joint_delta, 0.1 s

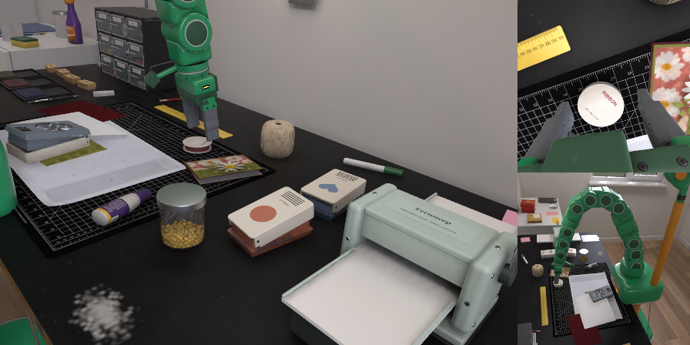R joints 9 10 0 33 0 4 0, 552 -78 52, 16 -2 -99, -15 -99 0, 81. Camera 25 -789 375, 64 63 -44, 72 -69 5

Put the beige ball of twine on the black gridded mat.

R522502501476499539500510
